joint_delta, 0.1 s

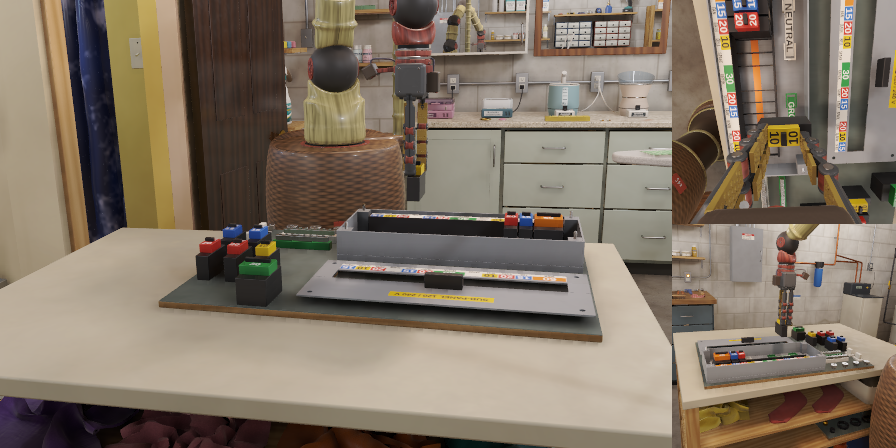R joints -7 13 27 91 -1 49 -59, 598 72 193, 1 -1 -100, 92 -39 1, 39. Torso joints 277. Camera 1852 -234 410, -96 12 -25, 13 99 -3

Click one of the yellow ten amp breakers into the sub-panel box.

R434519494478507508561491
